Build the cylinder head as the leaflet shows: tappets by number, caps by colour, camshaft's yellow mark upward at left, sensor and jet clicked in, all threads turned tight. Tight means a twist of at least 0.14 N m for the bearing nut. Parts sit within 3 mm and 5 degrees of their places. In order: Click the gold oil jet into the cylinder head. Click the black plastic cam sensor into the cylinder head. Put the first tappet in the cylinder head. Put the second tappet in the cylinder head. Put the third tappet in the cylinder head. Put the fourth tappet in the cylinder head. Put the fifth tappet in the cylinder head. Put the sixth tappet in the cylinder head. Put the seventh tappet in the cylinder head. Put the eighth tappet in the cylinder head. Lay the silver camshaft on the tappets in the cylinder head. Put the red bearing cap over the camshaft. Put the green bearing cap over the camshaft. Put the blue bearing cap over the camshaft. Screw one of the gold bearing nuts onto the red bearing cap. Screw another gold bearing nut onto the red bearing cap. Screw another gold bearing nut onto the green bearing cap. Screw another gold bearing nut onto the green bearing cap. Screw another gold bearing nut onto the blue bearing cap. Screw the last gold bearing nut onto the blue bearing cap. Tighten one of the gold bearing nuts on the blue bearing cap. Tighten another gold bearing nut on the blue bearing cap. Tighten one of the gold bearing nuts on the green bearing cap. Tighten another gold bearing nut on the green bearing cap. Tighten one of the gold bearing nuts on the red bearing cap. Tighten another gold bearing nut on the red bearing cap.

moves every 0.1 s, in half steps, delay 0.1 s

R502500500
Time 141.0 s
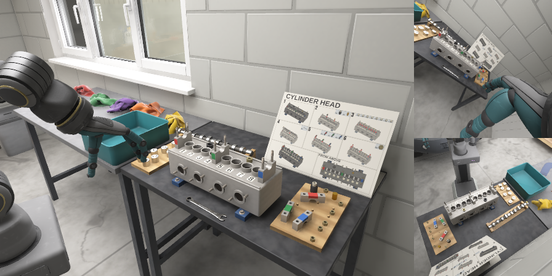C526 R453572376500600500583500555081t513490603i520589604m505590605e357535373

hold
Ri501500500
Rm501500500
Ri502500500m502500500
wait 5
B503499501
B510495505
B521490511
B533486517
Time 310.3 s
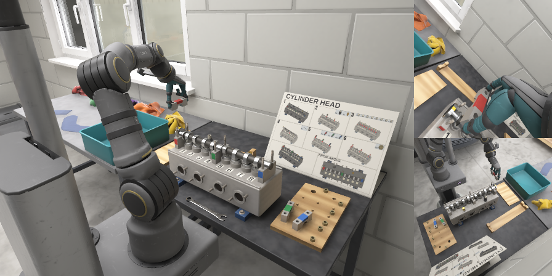C526 R470589508499600501566500575050t513498604i513582605m506538552e444538409

hold
hold
hold
R504498500
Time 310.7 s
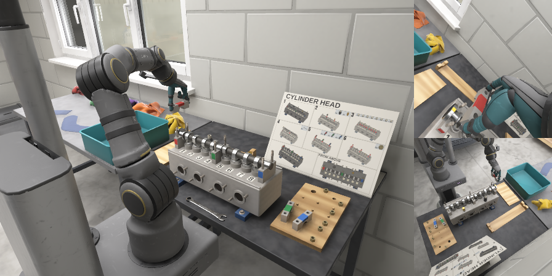C526 R470590509499600501566499575050t513498604i513582605m506538552e443538409

R504500500
R504510500
R502524498
R504542498t500520501
R504554500
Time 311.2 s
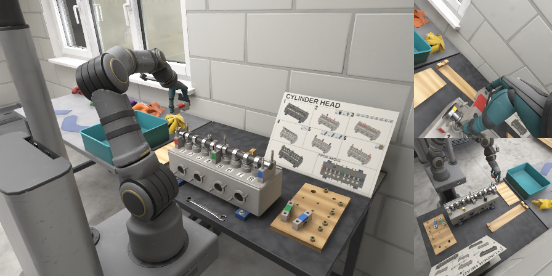C526 R470593509499600501566499575050t513498604i513582605m506538552e443538409

R506552500
R504538500
R502522498
R502512498
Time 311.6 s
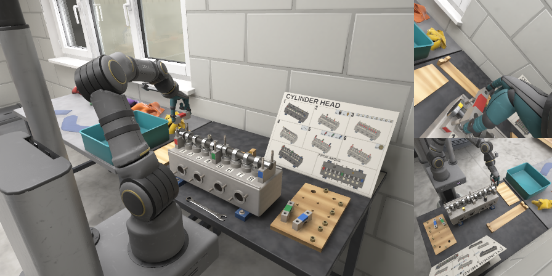C526 R471602509499600501566499575050t512498605i513583605m506538552e441540411

R502506498
R502502500
hold
hold
hold
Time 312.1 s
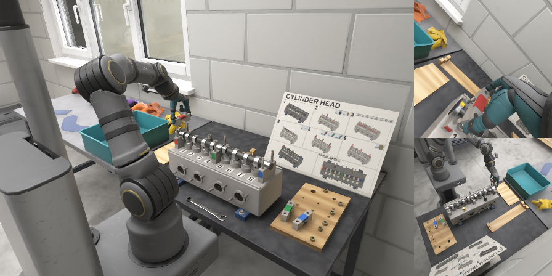C526 R471603509499600501566499575050t512498605i513583605m506538552e441540411

hold
hold
R506498498
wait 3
R502500500
R500504500
R498508500
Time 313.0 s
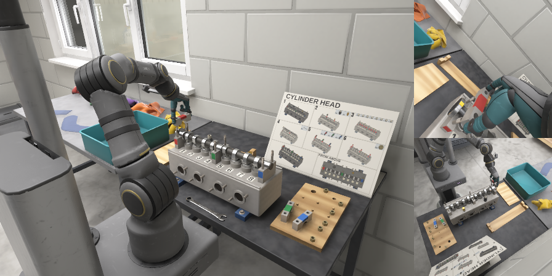C526 R471603508499600501566499575050t512498605i513583605m506538552e441540411

R498510500
R500510500
R502508500
R502506500
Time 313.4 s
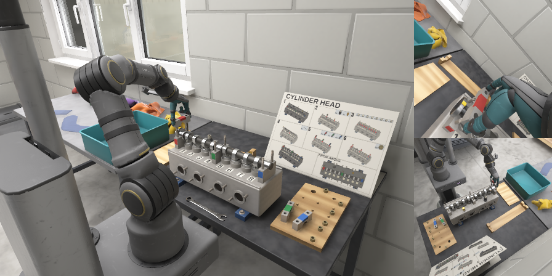C526 R470605509499600501566499575050t512498605i513583605m506538552e440540412

R502506500
R502506500
R502508498
R502510498
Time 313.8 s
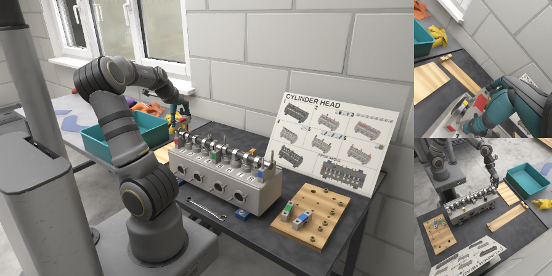C526 R470606509499600501566499575050t512498605i513583605m506538552e440540412

R502512498
R502512500
R504512500
R502512500
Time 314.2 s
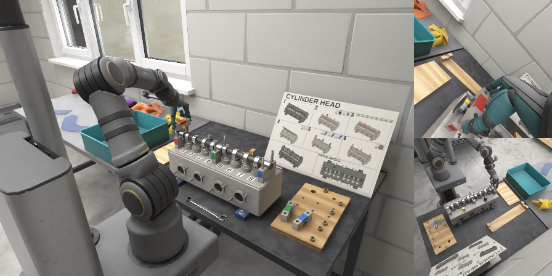C526 R470609509499600501566499575050t512498605i513583605m506538552e440541413

R502512500
R502512500
R504512500
R504512498
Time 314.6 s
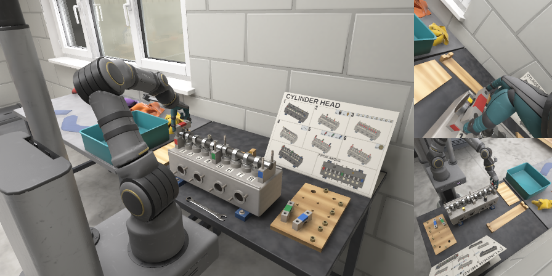C526 R470611509499600501566499575050t512498605i513583605m506538552e439542413

R502512498
R502512498
R502512500
R502512500
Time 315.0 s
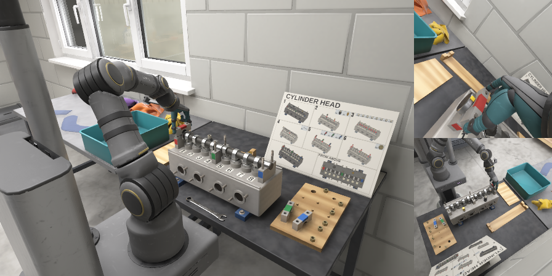C526 R470614509499600501566499575049t512498605i513583605m506538552e439542414

R502510500
R502508500
R502504500
R502504500
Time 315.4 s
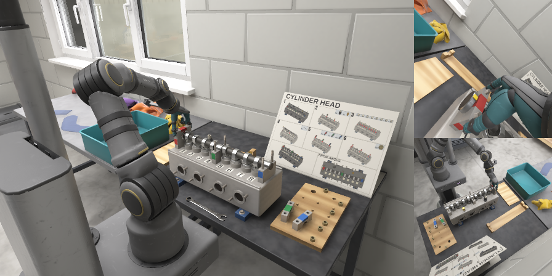C526 R470616509499600501566499575049t512498605i513583605m506538552e438542415

hold
hold
R502498500t502519501
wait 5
R504500498t501514501i500489502
Rt500504501i500497501
Rt500499500i500501500
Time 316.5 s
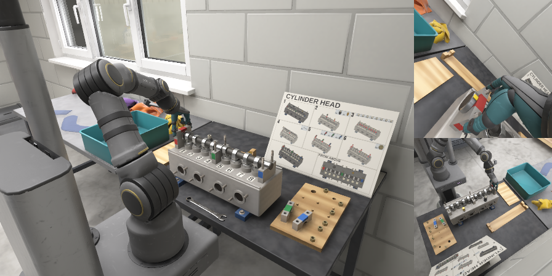C526 R470616509499600501566499575050t513498605i512583605m506538552e438543415

R502498500t500499500
R502484500t500499500i500501500
R506468496t500498500
R525450480t500494499i500503499m500499502
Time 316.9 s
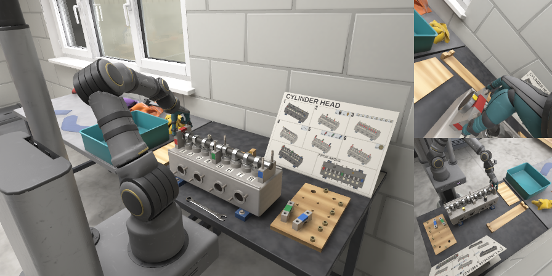C526 R471613509499600501566499575054t513495605i512586605m506538552e439542414

R549444458m500499506
R578456436500498500500m500499507
R592476421500496500500m500499506
R594494419500496500500m500500504e575466432
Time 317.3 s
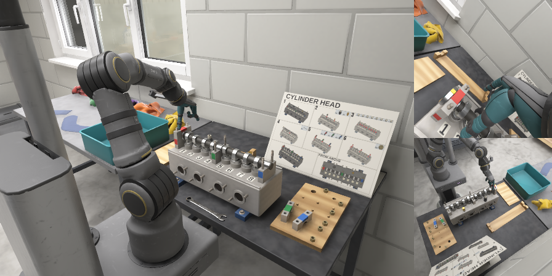C526 R482605499500600502565499576060t513490603i512588604m506536559e449535404

R588504421498496500500m500500503e550480444
R588506421498496500500e515492457
R596502417498496500500e489498465
R602498412500496500500e482500473
